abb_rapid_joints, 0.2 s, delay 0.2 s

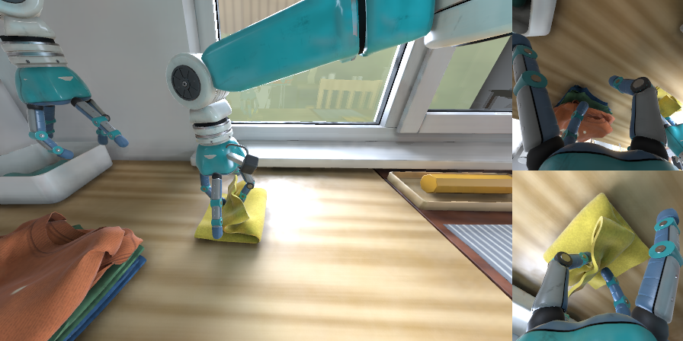R joints 88 2 -90 57 90 -80 -13, 453 51 43, -1 -13 -99, 8 99 -13, 22, tips 0 -18 123, 91 0 112, 0 16 123, -92 0 112. L joints 102 67 -113 97 -70 61 25, 485 317 146, -1 -3 -100, 96 -28 0, 47, tips 0 30 123, 96 0 108, 0 -30 124, -96 0 108. Torso joints 399. Base. Head 0 30. Camera 168 0 275, 87 0 -50, 0 -100 0
T_ROB_R: MoveAbsJ [88.2,1.9,-89.7,56.5,89.8,-79.7,-13.4], vmax, fine, tool0;
T_ROB_R: g_MoveTo 21.5;
T_ROB_R: Set_thumb [0.0,-18.5,123.1];
T_ROB_R: Set_index [91.2,0.0,112.5];
T_ROB_R: Set_middle [0.0,16.4,122.7];
T_ROB_R: Set_ring [-91.6,0.0,112.4];
T_ROB_L: MoveAbsJ [101.9,66.6,-112.8,97.4,-70.4,60.9,24.7], vmax, fine, tool0;
T_ROB_L: g_MoveTo 47.0;
T_ROB_L: Set_thumb [0.0,30.3,123.4];
T_ROB_L: Set_index [96.3,0.0,108.5];
T_ROB_L: Set_middle [0.0,-30.1,123.7];
T_ROB_L: Set_ring [-96.2,0.0,108.3];
Set_torso [399.0];
Set_base [0.0,0.0,0.0];
Set_head [0.0,30.1];

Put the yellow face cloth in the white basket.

T_ROB_R: MoveAbsJ [88.3,5.7,-90.2,62.0,90.8,-75.4,-11.9], vmax, fine, tool0;
T_ROB_R: g_MoveTo 41.2;
T_ROB_R: Set_thumb [0.0,-28.3,123.5];
T_ROB_R: Set_index [96.0,0.0,108.1];
T_ROB_R: Set_middle [0.0,29.1,123.7];
T_ROB_R: Set_ring [-96.0,0.0,108.8];
T_ROB_L: MoveAbsJ [101.8,66.6,-112.8,97.4,-70.4,60.8,24.7], vmax, fine, tool0;
T_ROB_L: g_MoveTo 46.6;
T_ROB_L: Set_index [96.6,0.0,108.5];
T_ROB_L: Set_middle [0.0,-29.3,123.6];
T_ROB_L: Set_ring [-97.0,0.0,108.1];
Set_base [0.2,0.0,0.0];
Set_head [0.0,30.0];
